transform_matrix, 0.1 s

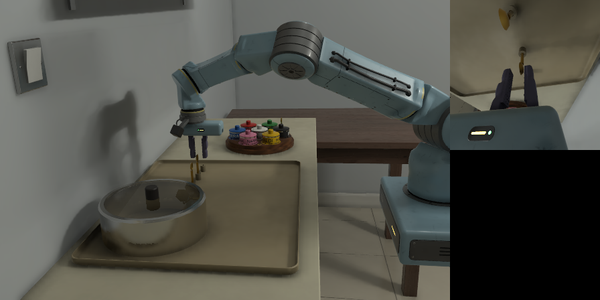R 673 -33 79, 1 1 -100, 100 1 1, 21. Base. Camera 369 1107 457, 18 -94 -30, -98 -18 -5
matrix: -0.013 1.000 0.006 0.673 1.000 0.013 0.010 -0.033 0.010 0.006 -1.000 0.079; gripper: 0.021
base: 0.000 0.000 0.000

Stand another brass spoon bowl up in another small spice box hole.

matrix: -0.014 1.000 0.006 0.672 1.000 0.013 0.011 -0.033 0.010 0.006 -1.000 0.069
